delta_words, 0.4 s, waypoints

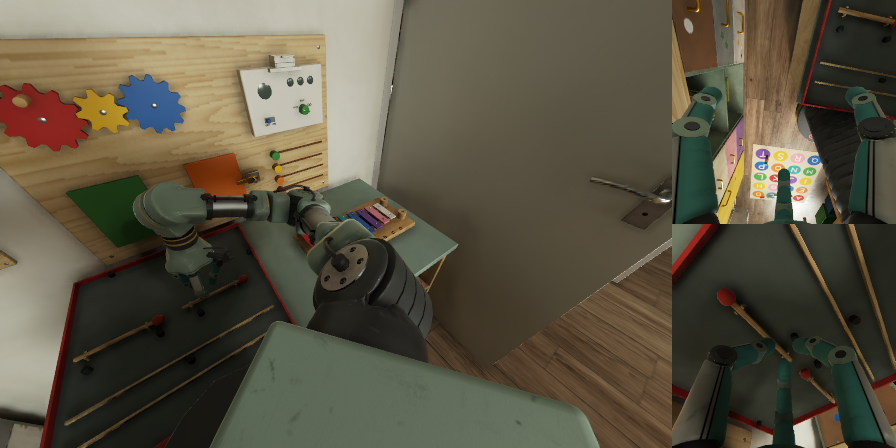R -330 491 318, -6 100 -8, -54 -10 -84, 24, tips 0 -20 147, 17 10 147, -17 10 146. L -564 301 -51, 0 100 0, 27 0 96, 142, tips 0 82 147, 71 -41 147, -71 -41 147. Base. Head -75 41. Camera 592, 0 66 75, 100 0 0

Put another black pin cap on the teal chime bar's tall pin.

R left 29 down 33 near 28 tipaway 4 ccw 2 tipright 4 open 1t500499500i500500500m500500500 L right 0 B500500500 E501500
